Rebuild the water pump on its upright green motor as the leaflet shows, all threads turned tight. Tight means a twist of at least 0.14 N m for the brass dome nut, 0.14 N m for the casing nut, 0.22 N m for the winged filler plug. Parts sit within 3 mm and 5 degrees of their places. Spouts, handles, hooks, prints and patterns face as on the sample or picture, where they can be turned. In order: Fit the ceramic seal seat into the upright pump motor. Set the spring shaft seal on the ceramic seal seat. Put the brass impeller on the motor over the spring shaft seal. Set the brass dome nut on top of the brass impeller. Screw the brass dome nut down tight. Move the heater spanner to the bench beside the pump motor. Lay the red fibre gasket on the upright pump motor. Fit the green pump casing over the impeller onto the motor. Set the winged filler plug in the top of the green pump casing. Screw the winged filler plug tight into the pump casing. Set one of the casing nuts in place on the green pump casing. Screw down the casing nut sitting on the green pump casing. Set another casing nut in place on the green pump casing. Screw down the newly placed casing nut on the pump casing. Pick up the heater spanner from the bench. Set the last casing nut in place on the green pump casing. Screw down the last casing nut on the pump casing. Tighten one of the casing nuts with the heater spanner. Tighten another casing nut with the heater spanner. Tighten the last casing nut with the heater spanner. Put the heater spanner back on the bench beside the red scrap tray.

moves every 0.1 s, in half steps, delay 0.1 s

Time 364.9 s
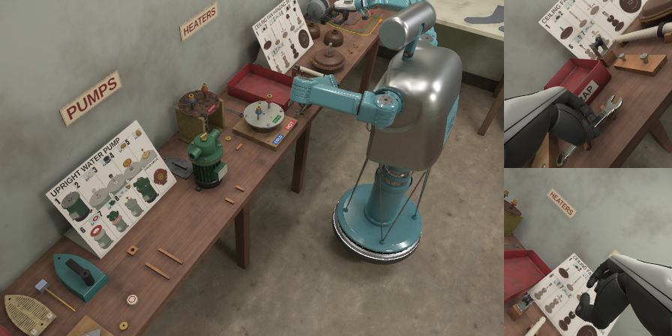C548 R588750712461591515415458532005t518532606i518562608m506543574e692742721 L559826651496600503576505435008t516465624i524441625m505443625e544748577

L500508500
Lt503479492m500508496
hold
hold
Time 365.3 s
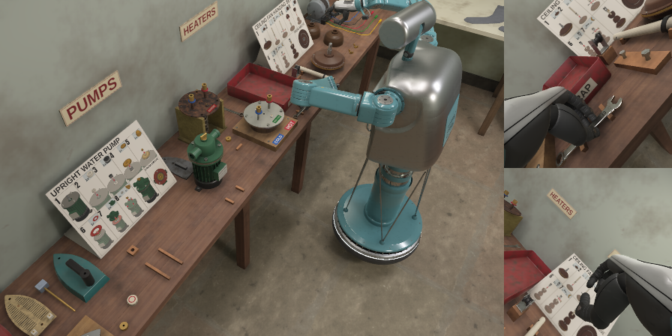C548 R588750712461591515415458532005t518532606i518562608m506543574e692742721 L559828651496600503576505436008t516465624i524441625m506443625e545750577

L500500500t501489497i499506498m500504498
Lt501500500i500501500m499500500
Lt500501500i500499500m500499500
L500500500t500501500i500498500m500498500
Lt500501500i500498500m500498500
L500496500t500502500i500497500m500497500
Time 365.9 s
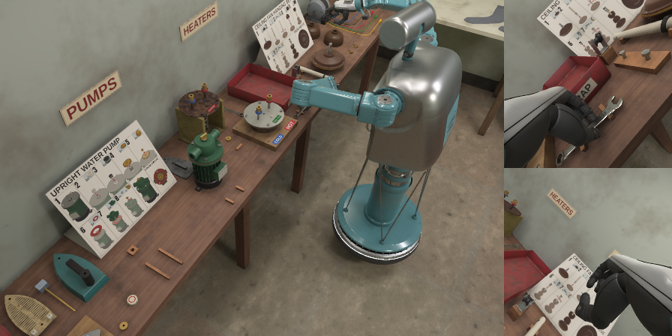C548 R588750712461591515415458532005t518532606i518562608m506543574e692742721 L559828651496600503576505436012t516468625i524440626m505441626e545750577

L502480498t500503500
L503460492t500502500m500498500
L509438471503500505500m500498500
L511422447509502510500m501499500e483450455
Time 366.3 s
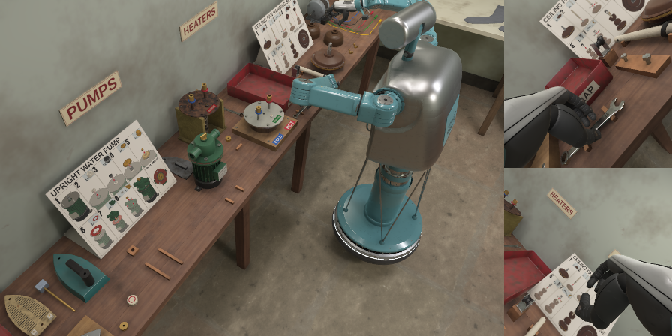C548 R588750712461591515415458532005t518532606i518562608m506543574e692742721 L560824650496600503576505436017t516470625i524437626m505438626e544748576

L503416430514504514500t500499500e480444434
L495414420515504517500t500501500i500498500m501498500e483448420
L492414416517504519500t500507500i500493500m500492500e486454411
L489418419515504519500t500513500i500488500m500487500e491458405
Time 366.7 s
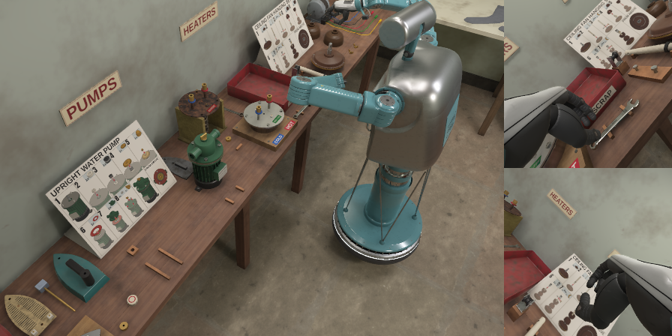C548 R588750712461591515415458532005t518532606i518562608m506543574e692742721 L560806637486598513574519435018t516470625i524436626m506437626e540737562

L491442444510504514500t500517500i500484500m500483500e498470429
L496474475505502507500t500517500i500484500m500484500
hold
hold
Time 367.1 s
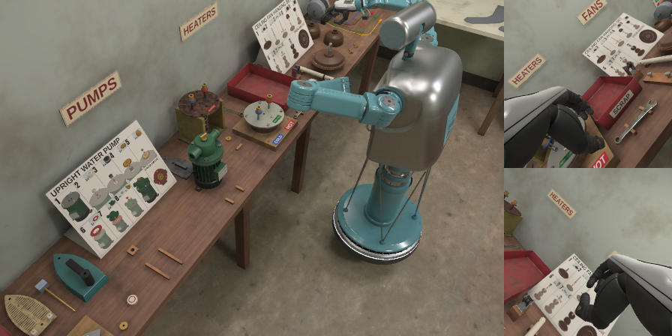C548 R588750711461591515415458532005t518532606i518562608m506543574e692741721 L558794625477595522569532435051t515486625i524420626m506420626e539731548

hold
hold
hold
hold
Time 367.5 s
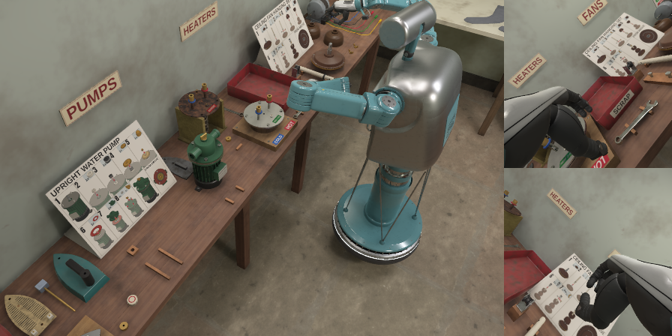C548 R588750712461591515415458532005t518532606i518562608m506543574e692742721 L558794625477595522570531435062t515492625i524415626m506415626e539731548

hold
hold
hold
hold
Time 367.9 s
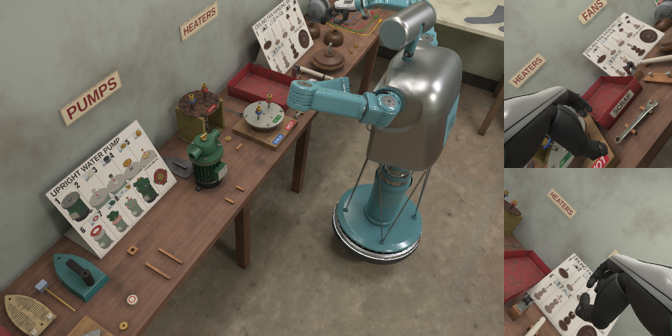C548 R588750712461591515415458532005t518532606i518562608m506543574e692742721 L558794625477595522570531435063t515492625i524415626m506415626e539731548

hold
hold
hold
hold
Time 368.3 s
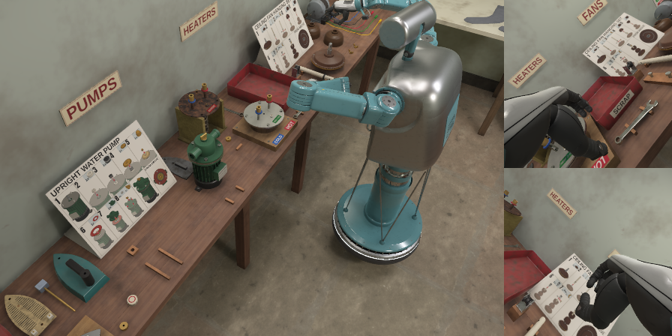C548 R588750712461591515415458532005t518532606i518562608m506543574e692742721 L558794625477595522570531435063t515492625i524415626m506415626e539731548

done
